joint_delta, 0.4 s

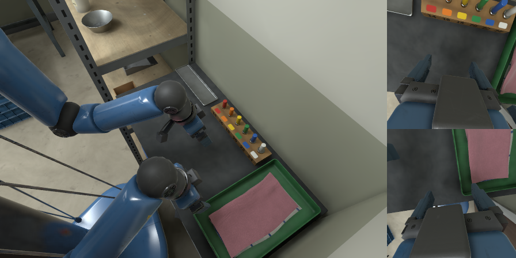R joints -23 -11 128 -5 -98 13, 403 -99 95, 34 5 -94, 15 -99 0, 94. L joints -25 4 112 -11 -99 30, 487 76 95, 34 5 -94, 16 -99 0, 94. Torso joints 691. Base. Camera 340 -272 695, 19 51 -84, 93 -37 -1

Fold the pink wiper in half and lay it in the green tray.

done
